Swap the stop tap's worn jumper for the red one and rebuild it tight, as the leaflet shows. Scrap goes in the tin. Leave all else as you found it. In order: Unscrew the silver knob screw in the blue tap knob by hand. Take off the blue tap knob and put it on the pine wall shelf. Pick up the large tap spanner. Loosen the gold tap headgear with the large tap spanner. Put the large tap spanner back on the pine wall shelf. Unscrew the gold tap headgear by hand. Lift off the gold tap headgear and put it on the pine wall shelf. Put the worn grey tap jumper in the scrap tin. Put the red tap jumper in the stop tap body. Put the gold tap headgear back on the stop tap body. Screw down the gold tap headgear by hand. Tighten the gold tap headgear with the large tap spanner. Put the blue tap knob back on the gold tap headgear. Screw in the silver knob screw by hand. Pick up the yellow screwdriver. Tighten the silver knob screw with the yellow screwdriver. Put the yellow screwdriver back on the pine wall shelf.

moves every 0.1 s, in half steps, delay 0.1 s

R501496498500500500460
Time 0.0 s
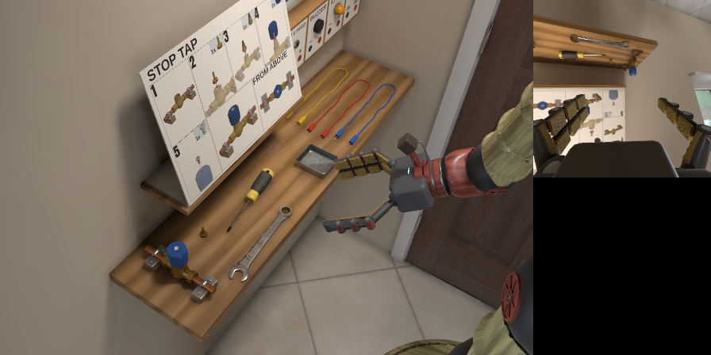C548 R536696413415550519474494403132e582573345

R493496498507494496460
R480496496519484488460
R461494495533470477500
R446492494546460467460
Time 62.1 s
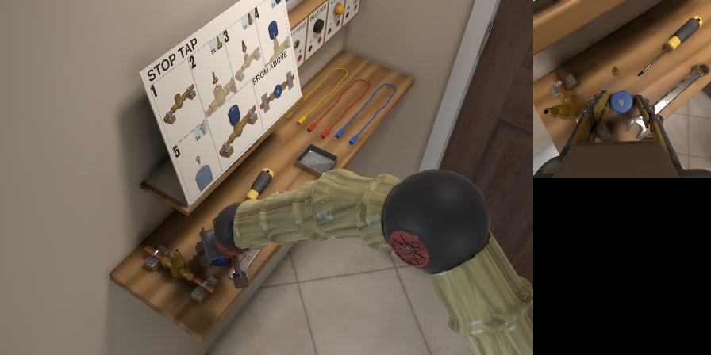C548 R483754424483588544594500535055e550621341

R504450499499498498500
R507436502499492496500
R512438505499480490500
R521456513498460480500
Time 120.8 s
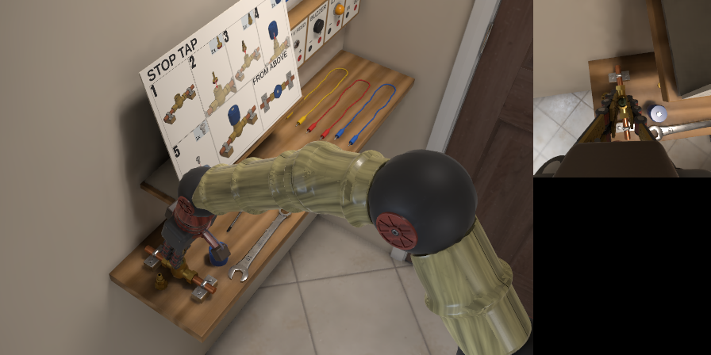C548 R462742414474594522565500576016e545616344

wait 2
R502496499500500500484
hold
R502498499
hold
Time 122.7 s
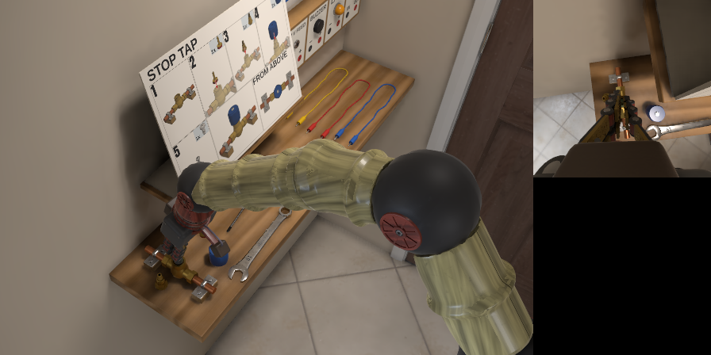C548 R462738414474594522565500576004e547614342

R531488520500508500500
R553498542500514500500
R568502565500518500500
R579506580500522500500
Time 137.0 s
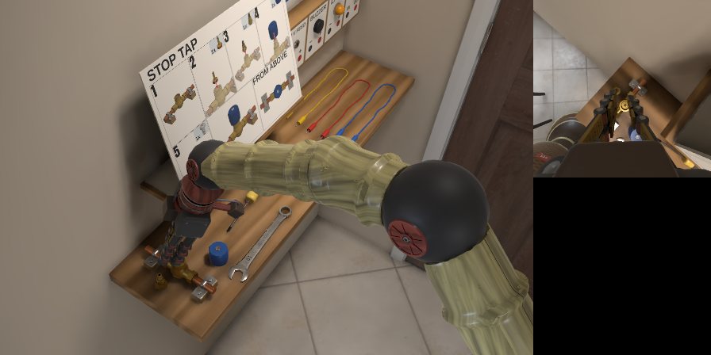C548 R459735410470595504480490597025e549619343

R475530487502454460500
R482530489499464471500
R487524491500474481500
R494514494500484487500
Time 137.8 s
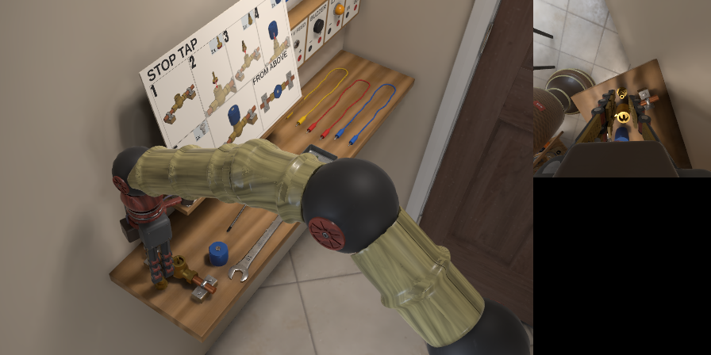C548 R453743408500600500445500584026e529627351

R500514500500500500497
R500528500
R502534499
R502526499
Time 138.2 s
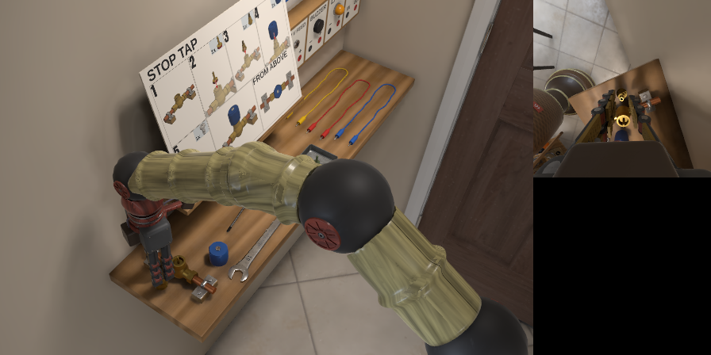C548 R453748408500600500445501584026e528629353

R504524499
R504520499
R502512499
hold
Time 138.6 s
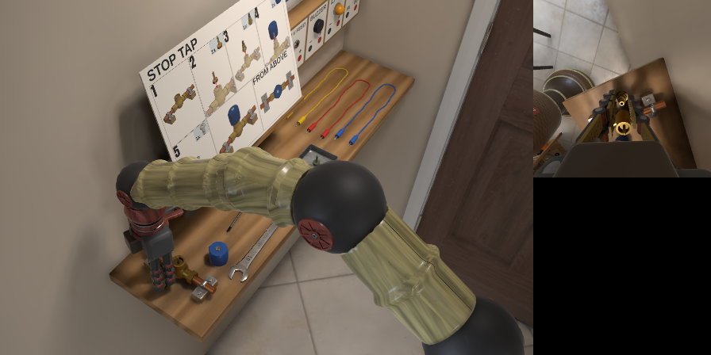C548 R453753408500600500445500584023e526631354

hold
R501496498501500502488
hold
R502496499500500500500
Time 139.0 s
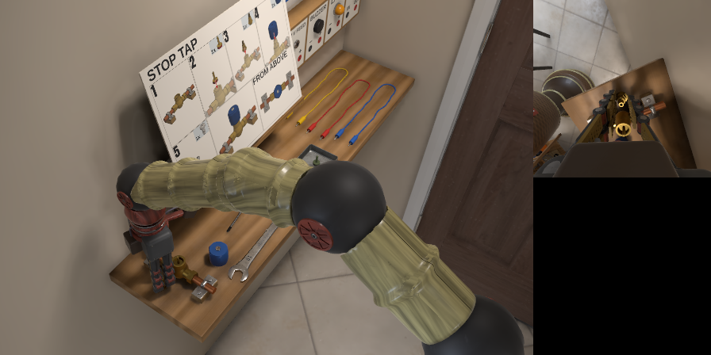C548 R453753408500600500445500584023e527630354

hold
R502498499
hold
hold
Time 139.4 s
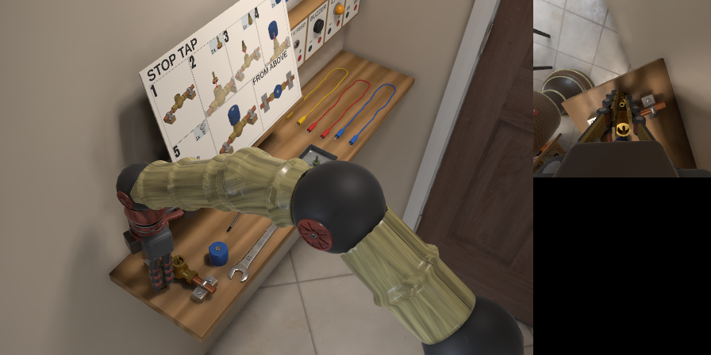C548 R453753408500600500445500584013e527631354

hold
R502498499500500500497
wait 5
R504478499
R504456499
R502434501500498500500
R507426502500494500500
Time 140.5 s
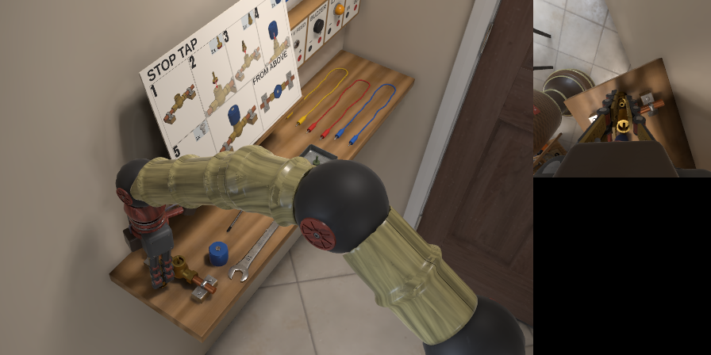C548 R453748408500600500445500583013e529628352

R513420509500482500500
R524420516500470500500
R532438522500460500500
R536464522500458500500
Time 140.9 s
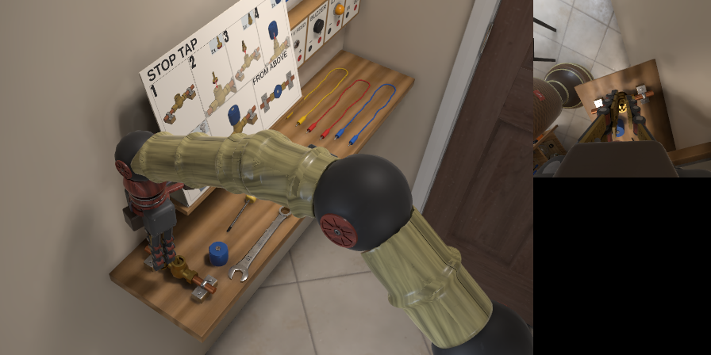C548 R456734410500600500435500576013e533624350

R531494520499464498500
R523514514499472498500
R513524509500484500500
R507522502500494500500
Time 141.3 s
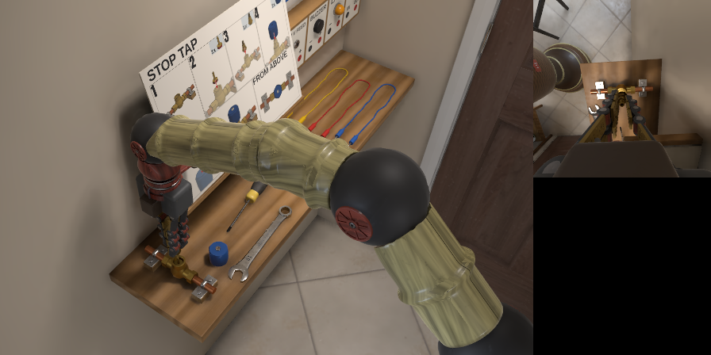C548 R462732414500600499417500555013e536623351

R504510499502498499500
hold
R501496498
hold
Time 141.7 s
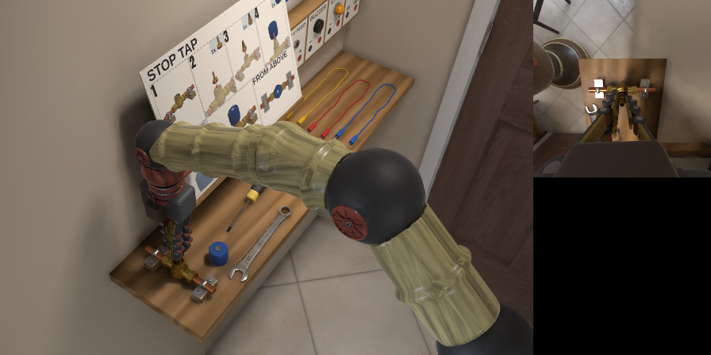C548 R463735414500600500416500554013e536623351

hold
R499500498
R499502498
R501506498
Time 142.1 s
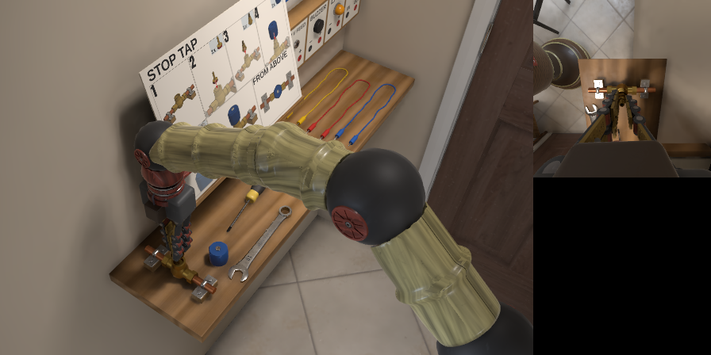C548 R462735414500600500416500554013e536623352

R501506498
R501508498
R502506499
R502506499
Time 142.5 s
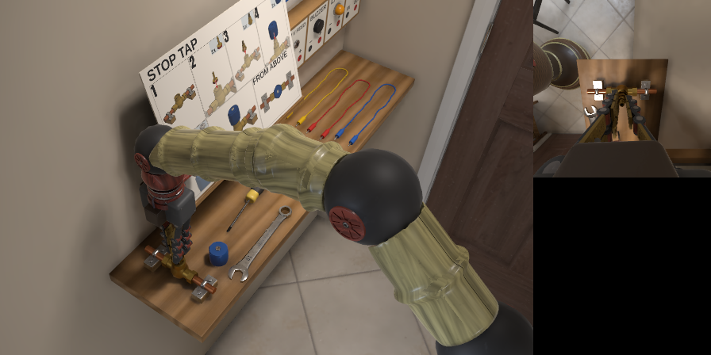C548 R462738414500600500416500554013e535624352

R502506499
R501504498
R503502497
R501500498
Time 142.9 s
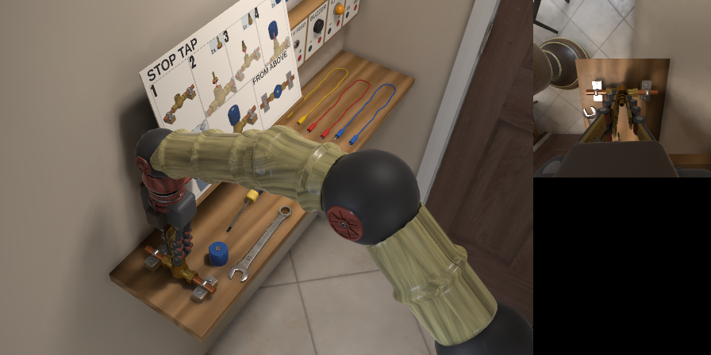C548 R462739414500600500416500554013e535624352

R501502498
R501496498
hold
hold
hold
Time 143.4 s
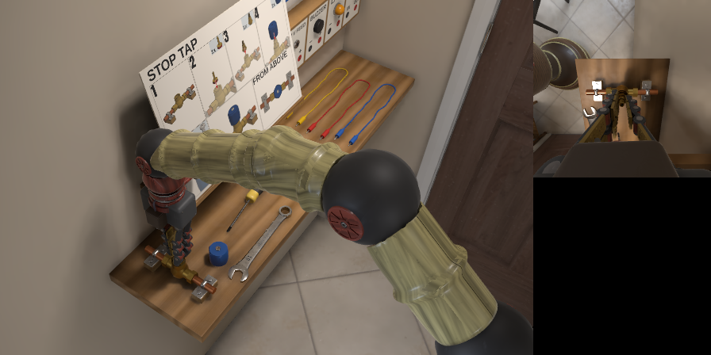C548 R462739414500600500416500554013e535624352

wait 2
R501496498500506500500
R501498498500542500500
R501498498500582500500
R501498498501602502500
R501498498501606502500
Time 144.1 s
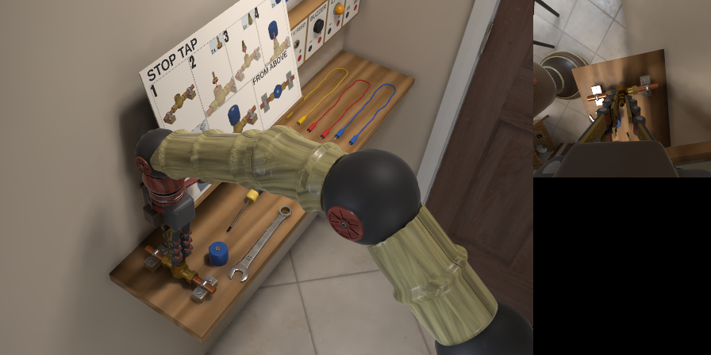C548 R463739414500600500443500582013e535624352

R501498498502608501500
R501498498504608501500
R502498499504606501500
R502498499503606503500
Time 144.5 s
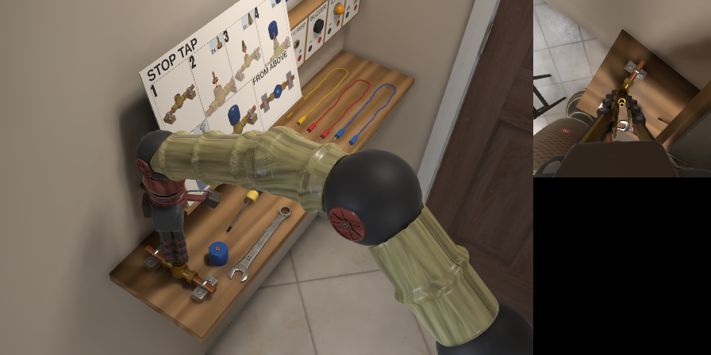C548 R463739414500600502507498600013e535624352

R502498499503606503500
R502498499504606505500
R502498499504606505500
R502498499502606506500
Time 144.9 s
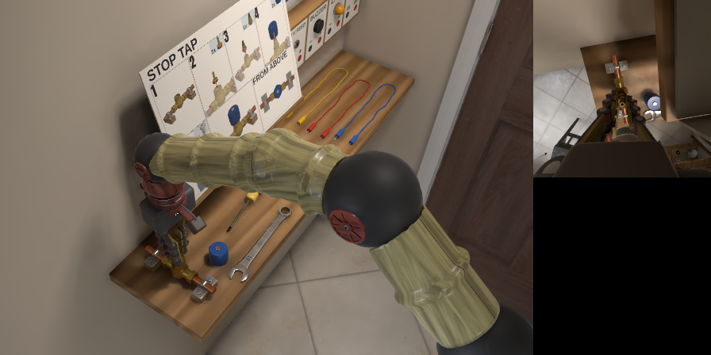C548 R463739414501600504574497567013e535624351

R502498499501608504500
R502498499501608504500
R502498499502606506500
R502498499502606506500
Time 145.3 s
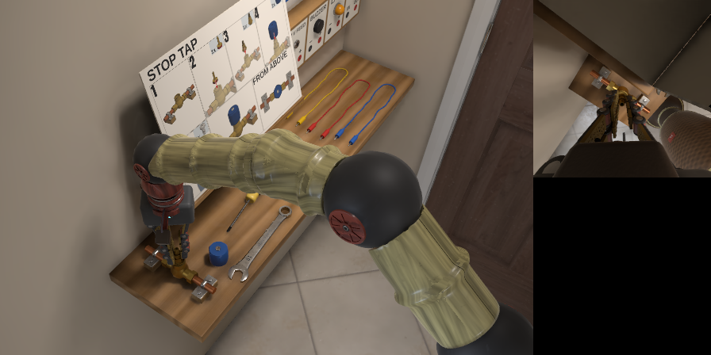C548 R463739414502600504600498496013e535624351

R502498499502606506500
R500498500502606506500
R500498500502606506500
R500498500502606506500
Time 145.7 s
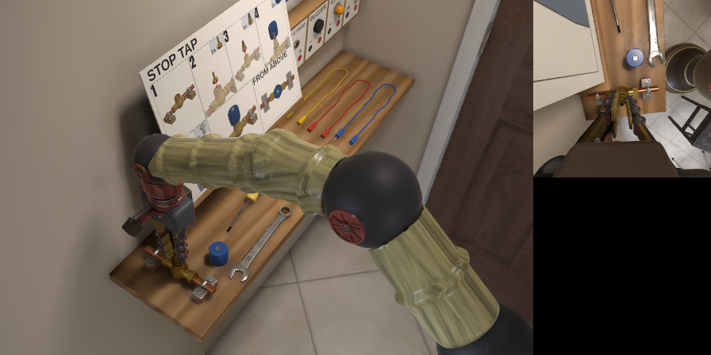C548 R463739414501600504570502428013e535624351

R500498500502606506500
R500498500502606506500
R500498500502608506500
R500498500503600503509
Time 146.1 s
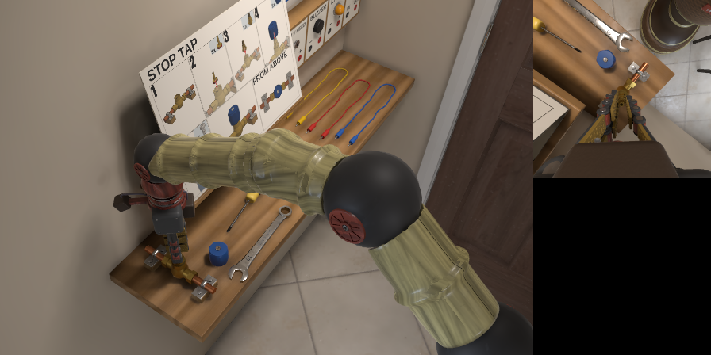C548 R463739414501600503491503400013e535624351

R502498499503564503500
hold
R502498499501504502500
hold
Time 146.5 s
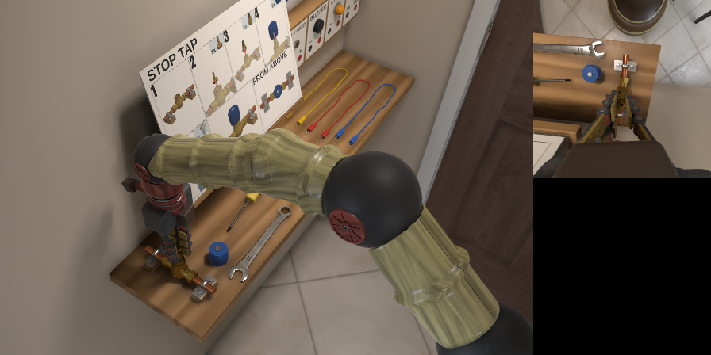C548 R463739414501600504454504411013e535624351

hold
hold
hold
hold
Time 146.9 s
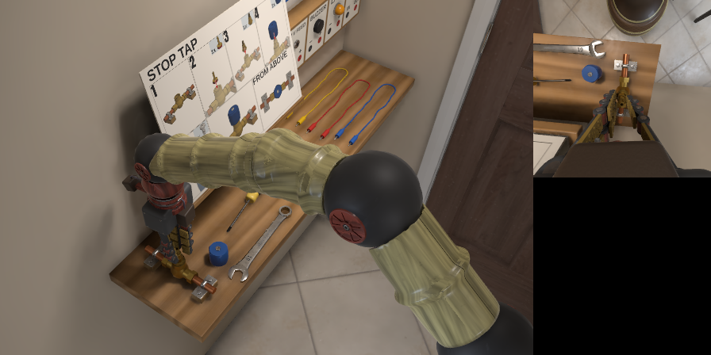C548 R462739414501600504454504411022e535624351

hold
R501498498501458498500
R501498498501414496500
R503498497499394496500
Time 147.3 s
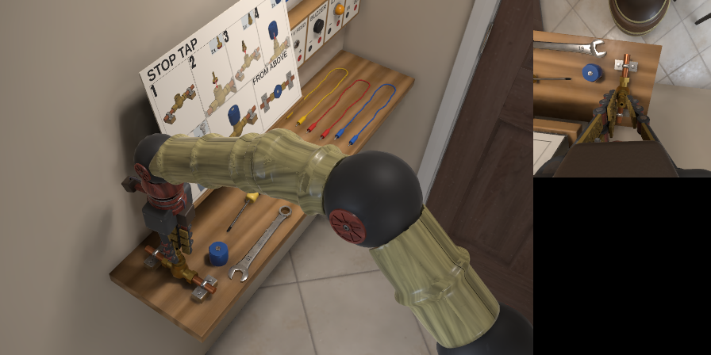C548 R462739414501600504463504407022e535624351

R504498499499394496500
R502496501499394496500
R502496499501392496500
R502496499499394496500
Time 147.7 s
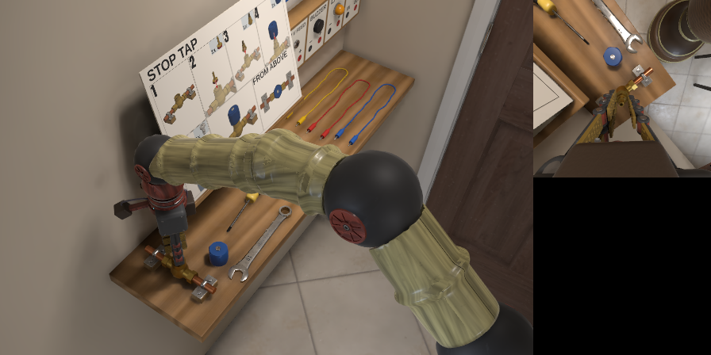C548 R463740414501600504547503412022e535623351

R502494499499394496500
R502496499499394496500
R502496499501394496500
R502496499501394496500
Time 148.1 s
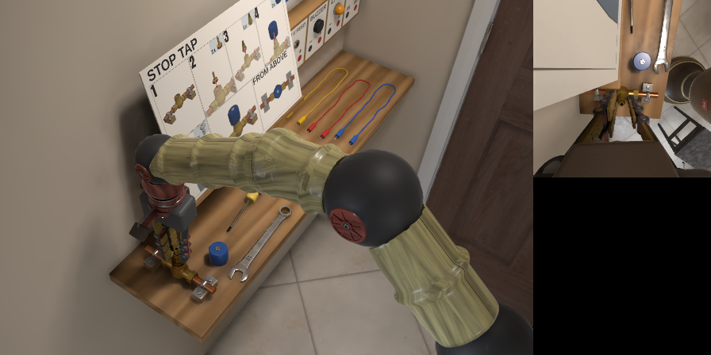C548 R463739414501600504595501469022e535623351

R502496499499394496500
R502498499498394494500
R502498499498394494500
R500498500499392496500
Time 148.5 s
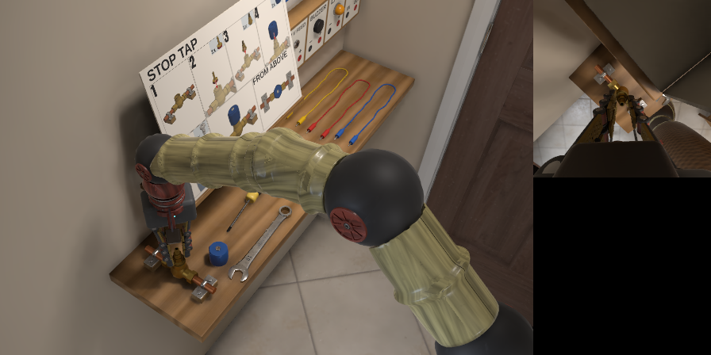C548 R463739414501600504594498535022e535623351

R502496499499392496500
R502496499501394496500
R502496499501394496500
R501498498499394496500
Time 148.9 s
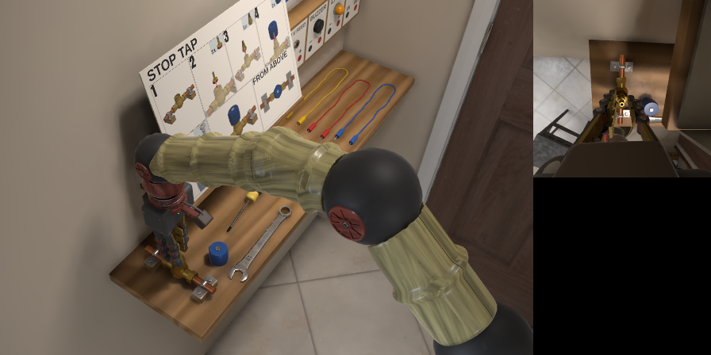C548 R463739414501600504534496594022e535623351

R501498498499394496500
R500496500499394496500
R500496500501394496500
R500496500501394496500
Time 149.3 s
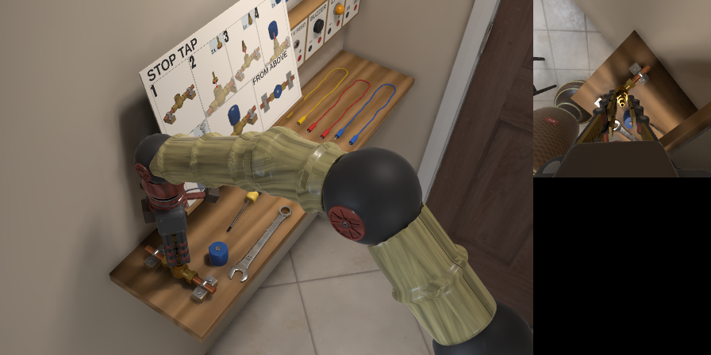C548 R462739414501600504459497591023e535623351

R501496498499400496489
R501496498499436498500
hold
R501498498500496500500
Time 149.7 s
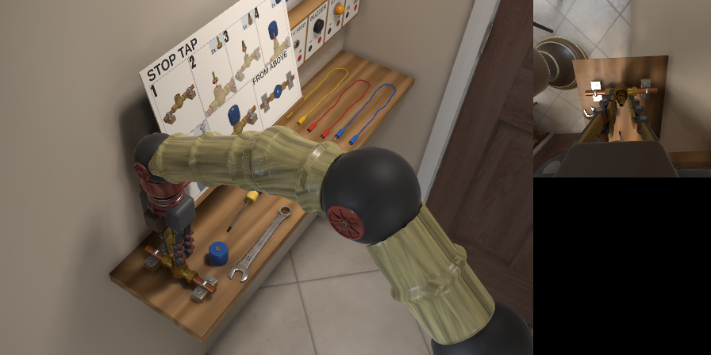C548 R462739414501600504416498554022e535623351

hold
R502496499
hold
hold
